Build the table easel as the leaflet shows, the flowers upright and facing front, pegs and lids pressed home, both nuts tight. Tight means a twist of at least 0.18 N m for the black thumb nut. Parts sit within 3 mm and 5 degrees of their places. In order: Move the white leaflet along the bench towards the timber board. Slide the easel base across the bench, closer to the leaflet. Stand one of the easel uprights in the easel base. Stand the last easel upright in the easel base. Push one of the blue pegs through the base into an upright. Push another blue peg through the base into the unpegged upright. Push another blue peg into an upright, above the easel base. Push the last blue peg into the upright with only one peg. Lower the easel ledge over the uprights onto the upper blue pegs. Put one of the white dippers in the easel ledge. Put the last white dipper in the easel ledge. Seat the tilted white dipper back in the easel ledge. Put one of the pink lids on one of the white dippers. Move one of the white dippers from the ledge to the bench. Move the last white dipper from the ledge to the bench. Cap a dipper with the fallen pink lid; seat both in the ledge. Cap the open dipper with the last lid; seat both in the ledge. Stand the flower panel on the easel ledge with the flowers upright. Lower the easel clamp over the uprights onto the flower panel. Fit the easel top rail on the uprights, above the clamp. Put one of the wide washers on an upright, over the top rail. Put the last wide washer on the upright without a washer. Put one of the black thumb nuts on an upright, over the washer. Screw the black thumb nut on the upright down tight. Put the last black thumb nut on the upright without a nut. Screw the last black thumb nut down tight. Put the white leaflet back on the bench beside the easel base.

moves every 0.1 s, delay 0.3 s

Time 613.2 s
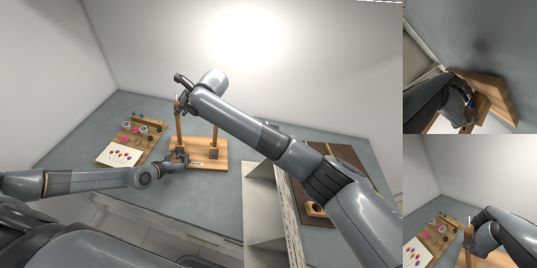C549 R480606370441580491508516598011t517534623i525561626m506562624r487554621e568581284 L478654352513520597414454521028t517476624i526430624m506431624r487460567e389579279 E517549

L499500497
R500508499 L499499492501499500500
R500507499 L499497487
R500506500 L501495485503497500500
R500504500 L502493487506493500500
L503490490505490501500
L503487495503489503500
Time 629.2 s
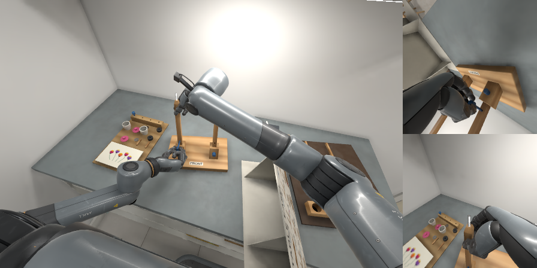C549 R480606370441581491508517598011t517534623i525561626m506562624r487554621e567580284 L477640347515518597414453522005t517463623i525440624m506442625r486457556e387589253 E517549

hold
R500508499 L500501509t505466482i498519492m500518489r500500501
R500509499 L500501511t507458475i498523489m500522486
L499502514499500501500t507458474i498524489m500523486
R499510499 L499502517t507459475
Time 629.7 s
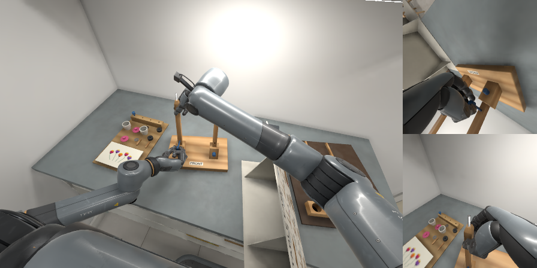C549 R480606370441581491508516598011t517534623i525561625m506562624r487554621e568580284 L477640348515518597414453522005t517463623i525440624m506443624r486457556e387589254 E517549

L499503518i498525488r500500499
L499503518
R500510499 L499503518499499500500
L499503518
L499503517
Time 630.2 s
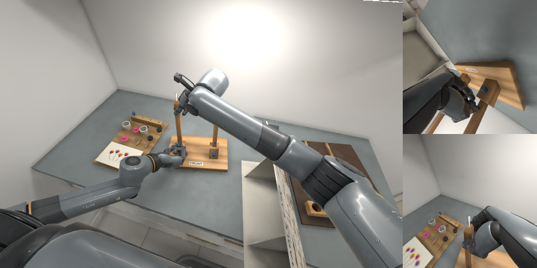C549 R480606370441580492508516598011t517534623i525561625m506562624r487554621e567581284 L478640352516519597415453523003t517461622i525439624m506443624r486457557e388588259 E517549

L499503516
L499503515
L499502513
L498502513t508458473i498523489m500522487
hold
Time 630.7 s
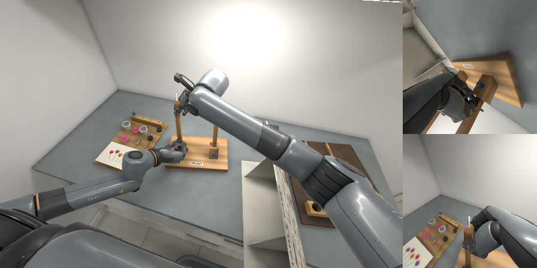C549 R480606370441580492508516598011t517534623i525561626m506562624r487554621e568581284 L478641357516520597415454524003t517461622i525439624m506443624r486457556e389589264 E517549

hold
L499503512
hold
hold
L499503510t503477490i499513496m500512494
L499502508t500499500i500501500m500501500
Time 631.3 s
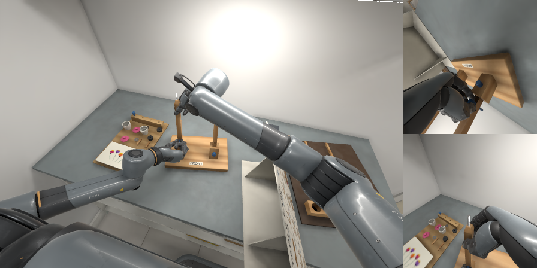C549 R480606371441581492508516598011t517534623i525561626m506562624r487554621e568581285 L478641358517520597415454524003t517460622i525438624m506443624r486457556e389589265 E517549

L499502506t500501500i500499500m500499500
L499501503t500501500i500499500m500498500
L499501502t500501499i500498500m500498500
L499501502t500502499i500498500m500497500
Lt500511500i501491500m500490500r500501504
Lt500513501i501489500m500488500r500501505
Lt500509501i501488500r500501505
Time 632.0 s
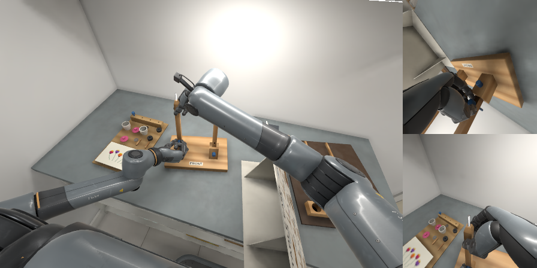C549 R480606370441580491508516598011t517534623i525561625m506562624r487554621e568581284 L478641357516520597415453523008t517463623i525436625m506441624r486457556e389588263 E517549

Li501488501m500497501r500501505
Li501488501m500501501r500501505
Li501488501m500502500r500501504
Li501488501
Li501488501r500500501
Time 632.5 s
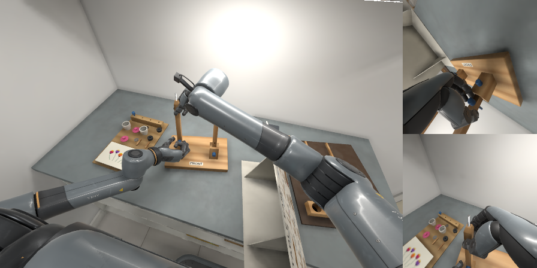C549 R480606370441580491508516598011t517534623i525561625m506562624r487554621e568581284 L477640358515520597415453523029t517475623i526431624m506429624r487459562e389588264 E517549

L500504499i501488501r500500501
R500509500 L500504497i501488501
R500508500 L500503493499500500500i501488501
R500506500 L497502488498499499500
R500503500t505533485i498472486m500488495 L494500484497497498500t500501500i500496501m500499500
R500502500t501512497i499490497m500496499 L490497487495492496500i500503500
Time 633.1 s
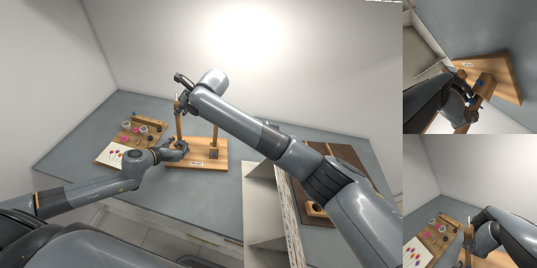C549 R480606370441580491508516598011t517534623i525561625m506562624r487554621e568581284 L477640357515520597415453523030t517475623i526427624m506431624r487460567e388588263 E517549

R500501500t501500500i500501500m500501500r500501500 L485493492493488493500i499511499
R500500500t501499500i500502500r500502500 L480492499490485491500t500493499i500501499m500503499r500500499
Rt500499500i500502500m500502500r500503500 L476493506489483490500t500501500i500501500m500500501r500501500
Rt500499500i500502500m500502500r500503500 L474494513489482489500t500501500m500501500r500501500
Rt500494499i501505499m500506499r499507500 L473495519489481488500t501494499i499507500m500504499r500500499
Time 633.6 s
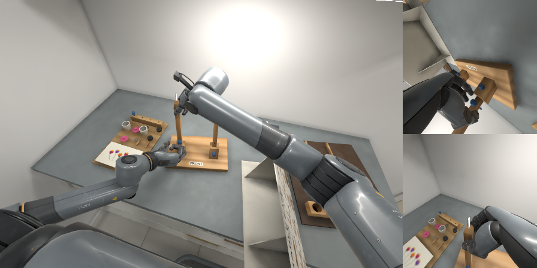C549 R480605370442581490508517598014t517532624i525562626m506562625r487554621e567580284 L473639351506527596409461517032t517476623i526425625m506430624r487460567e386586255 E517549

R501500500t500489499i501510499m500511500r499512500 L471496525490481488500t500502501i500502500m500499500r500499500
R502498500t500491499i501508499m500509500 L469497530490481487500t500501500m500499500
R505494501t500495500i500504500m500504500r499510500 L467499535490482486500t499505501i500501500m500497501r500500501
R508489502m500499500 L466500539491482486500
R515483505 L466500542491482486500m500499500
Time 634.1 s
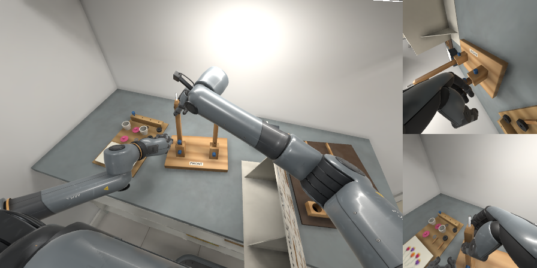C549 R480605370442581490508517598027t517526623i525568625m506570624r486562621e567580284 L457636359483548586402483490024t517471623i526429624m506433624r487460566e384581256 E517549

R523477508501500500500i500501500m500499500r500502500e515488502 L467501543491482486500t500501500
R531473513502500501500 L467501542492481486500
R538472517502500502500 L468501541493481487500
R544474520503500502500 L471502538493481487500
R548477521503499501500 L473502535493481486500
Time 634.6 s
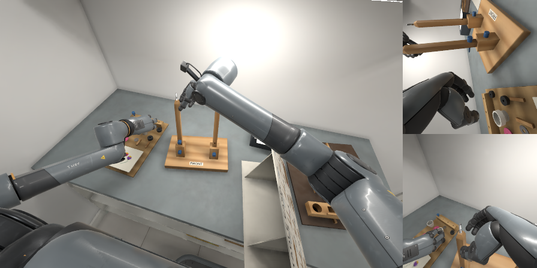C549 R487598372442581491508517598036t517521623i526572625m506573624r485572621e572577285 L439638380472569567409504458030t517476624i526430624m506430625r487460567e385579267 E517549

R550484515503498500500 L475502530494481486500
R550492505503497500500 L478501526494481487500
R542505491501498500500 L480500522494480488500
R532516480499499499500e528511481 L483500519494480488500
R516523473496500498500 L485501515493480488500
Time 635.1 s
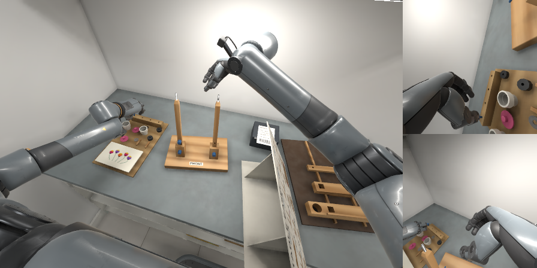C549 R511585381440580494506512599036t517521623i526573625m506573624r485573621e582571283 L423639399472585545433517428030t517477624i526430624m506430624r487460567e390580279 E517549

R502526473495502499500 L486501513493479488500
R494521481495502499500 L488501512493479489500
R493513489496501499500 L489501511493479489500
R496506495 L490501510493479489500
L492502509492480490500
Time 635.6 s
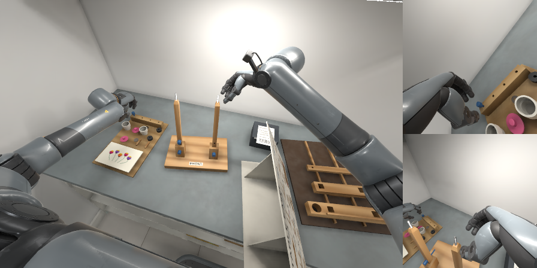C549 R524593371441581492506514599036t517521623i526573625m506573624r485573621e594578274 L413640409480595524470517406030t517477624i526430624m506430624r487460567e398583289 E517549

L494501508493482491500
L495501506494485492500
R500500500 L495501504496489495500
L497500503498493497500
hold
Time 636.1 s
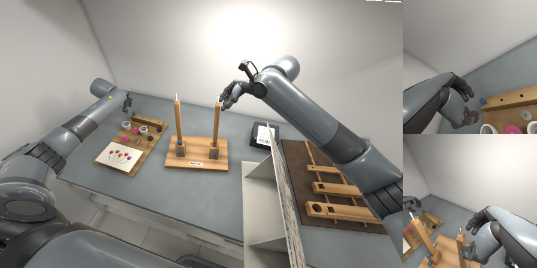C549 R523597368442581490507518598036t517521623i526573625m506573624r485573621e594579273 L409641414495600504510505401030t517477624i526430624m506430624r487460567e407585298 E517549

hold
hold
L501502501500500500500
L503504503
L506508506499500500500
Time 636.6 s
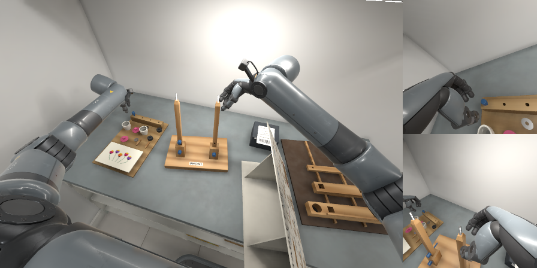C549 R523597368442581490507518598036t517521623i526573625m506573624r485573621e594579273 L408642415501600500522499402030t517477624i526430624m506430624r487460567e411584302 E517549

L507512508
L507514508500500499500
L506515506
L504514503
L501512501
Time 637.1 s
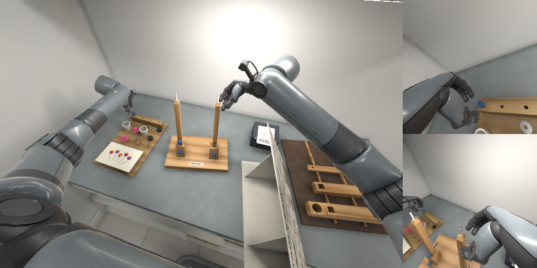C549 R523597368442581490507518598036t517521623i526573625m506573624r485573621e594579273 L410645417501600499522498402030t517477624i526430624m506430624r487460567e416585305 E517549

L500508500
L500505500
hold
hold
hold
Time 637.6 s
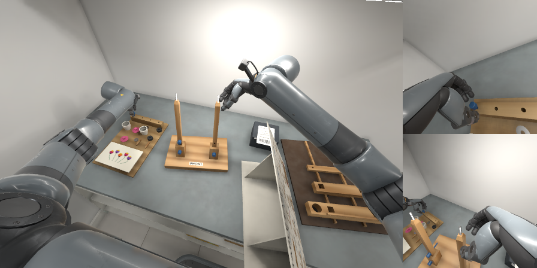C549 R523597368442581490507518598036t517521623i526573625m506573624r485573621e594579273 L412652419502600499522499402030t517477624i526430624m506430624r487460567e422585308 E517549

L500501500
L501502500t500497500i500502500m500503500
Lt500495500i500504500m500505500
Li500504500m500505500
Lt500496500i500504500m500505500
Lt500496500i500504500m500505500
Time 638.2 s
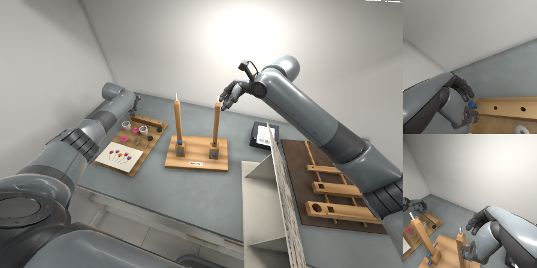C549 R523597368442581490507518598036t517521623i526573625m506573624r485573621e594579273 L412653419502600499522498402029t517476623i526431624m506431624r487460567e423585308 E517549

Lt500496500i500504500m500505500
Lt500496500i500504500m500505500
Lt500496500i500504500m500505500
Lt500496500i500505500m500505500
Lt500501500i500505500m500500499
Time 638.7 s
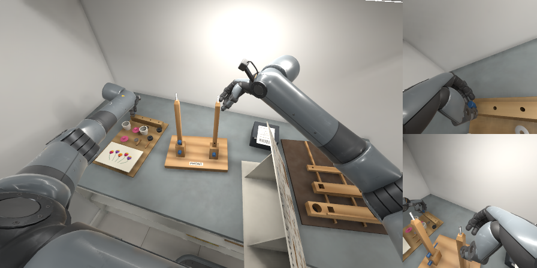C549 R523597368442581490507518598036t517521623i526573625m506573624r485573621e594579273 L412653419502600499522499402015t517469624i525437625m506439625r487460567e423586308 E517549

Li500505500m500499499
Lt501493498i500502499m500504498r500500499
Lt502482494i500505497m500509497r500500497
Lt502481494
L500500499t502482494i499507497m500508496r500500497
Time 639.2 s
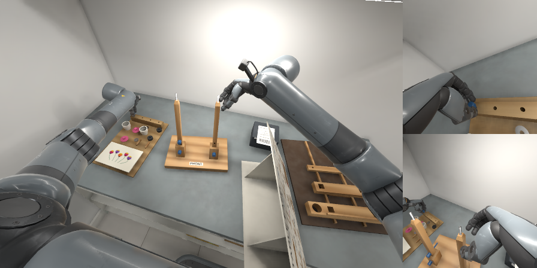C549 R523597368442581490507518598036t517521623i526573625m506573624r485573621e594579273 L412653419502600499522499402010t517469624i524443625m506442624r487460567e423585308 E517549

Lt501482494i499508497m500509496r500500497
Lm500510496r500500497
Lr500500497
Lr500500497
R500500499
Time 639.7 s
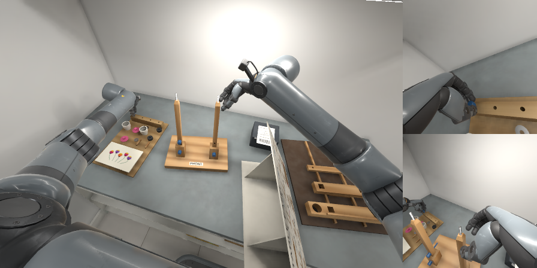C549 R523597368442581490507518598036t517521623i526573625m506573624r485573621e594579273 L412653419502600499522499402006t517465623i525442624m506443624r487460563e422586308 E517549

R499502499 L500498500t502482494i499509497m500511495r500499498
R498505498 L500495500
R495509497500501500500 L500488500r500499498
R492512497 L501482499t502481493r500499498
R491513497 L503478496501502502500r500499499
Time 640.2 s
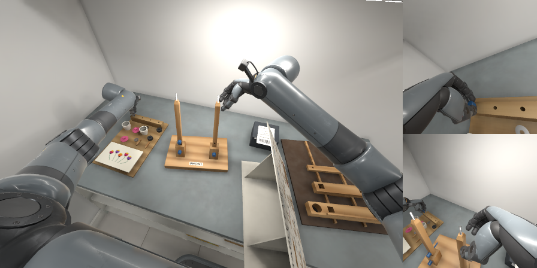C549 R523597368442581490507518598036t517521623i526573625m506573624r485573621e594579273 L412653419502600499522499402006t517465623i524442624m506443625r487460559e422586308 E517549

R492513497 L506476493502505505500r500499499
R494509498 L512480486504509508500e471501478
R496506498t500502500i500497500m500498500r500497500 L517483480506513511500t502479492i499510496m500512494
Rt500505500i500495500m500496500r500494500 L521488475508516514500t502477491i499512496m500514493
Ri499495500m500496500 L523491473508517515500t503476490
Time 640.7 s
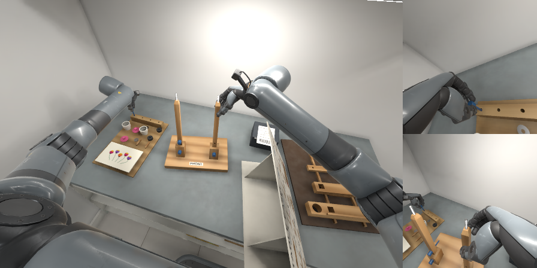C549 R519604367442581490508518598036t517521623i526573625m506573624r485573621e593583272 L413643418498600501518501402006t517465623i524442624m506443625r487458557e415585304 E517549

R500500500t500504500i499495500m500496500r501494500 L526493470508517515500
Rt500503500i499495500m500496500r501494500 L528494469508518515500
R500500500t500503500i499494500m500496500r501494500 L529495466508518515500
Rt500503500i499494500m500496500r501494500 L530496463508518515500
Rt500503500i499494499m500496500r501494500 L530497462508518515500
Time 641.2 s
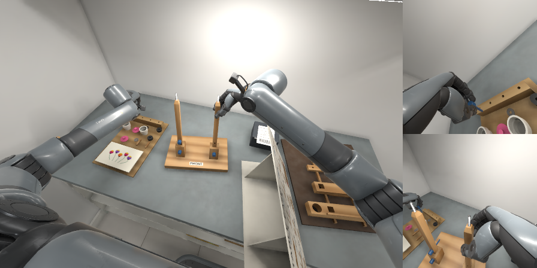C549 R518605367442581490508518598027t517525623i525568625m506568624r486567621e592584272 L424636405475595519488517402005t517465623i524442625m506443625r486457556e399586288 E517549

Rt500504500i500498499m500496500r501494500 L530499460507519515500
Rt500504500m500496500r501494500 L530500458507519515500e488494478
Rt500499500m500498500r501494499 L530500458507518515500e489494480
Rt501516495i499490497m500496498r500501499 L531501457507518515500e492496482
R500501499t504533485i498480492m500491495 L531503457507519515500e493496483
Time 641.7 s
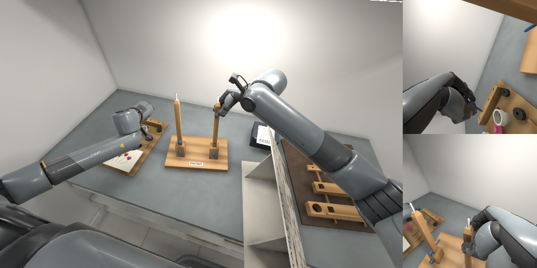C549 R518605367442581490508518598016t517529623i525561625m506562624r487557621e592584272 L440633385461580545450522416005t517465623i524442625m506443625r486457556e391586274 E517549

R500502499t506544475i498473487m500486493 L531503458507519515500e494496486
R500503499 L531504458507518515500e496498489
R500504499t507541477i498472487 L531505461507518515500
R500505499500500500500m500485493r500499500 L532506465507519515500t502477491i499512495m500515492
L534506469506519515500
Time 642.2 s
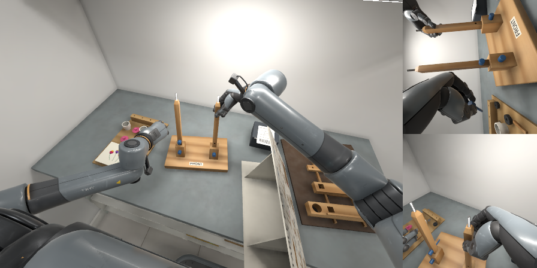C549 R518606367442581490508517598012t517533622i525561624m506562624r487556620e592584272 L456633362461560569419514443005t517464623i524442625m506443625r486457556e386583264 E517549

L536506473506519515500
L538506478506518515500
L540507484506518515500
L543507490506518515500e515514523
L545508496506518515500e519514528
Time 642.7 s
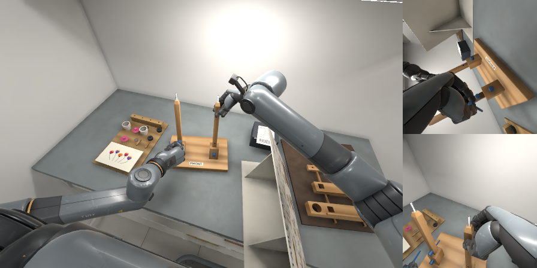C549 R518606367442581491508517598012t517534622i525561624m506562624r487555620e592584272 L475635344475540588403494475005t517465623i524443624m506443625r486457556e387585263 E517549

L546508501506518515500
L545507505506518514500
L539506508504515512500
L530505510503511509500
L518503508502507505500
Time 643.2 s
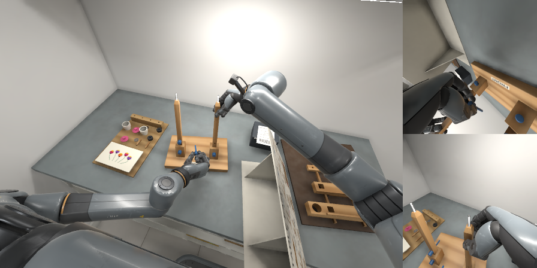C549 R518606367442581491508517598012t517534622i525561624m506562624r487555620e592584272 L500638339497523597406467505005t517465623i524443624m506443625r486457556e397594275 E517549

L508501506500503502500
L502500503500501501500t502480492i499510496m500514492
Lt502478492
Lt503477491i499511496m500515492
hold
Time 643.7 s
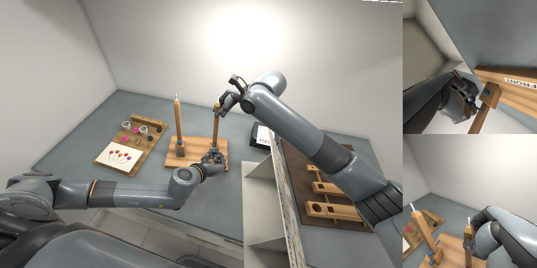C549 R518606367442581491508517598012t517534622i525561625m506562624r487555620e592584272 L515640342512518598414453520005t517465623i524443624m506444625r486457556e405596286 E517549

hold
L500500502500501499500
R500506499 L500501501501502499500
R500507499 L499501500
L499500499500501500500
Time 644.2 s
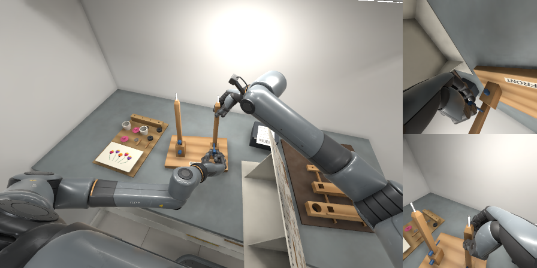C549 R518606367442581491508516598011t517534622i525561625m506562624r487555620e592584272 L515640342512518598414452520005t517465623i524443624m506444624r486457556e406596286 E517549

hold
L500500500
hold
hold
L500500501
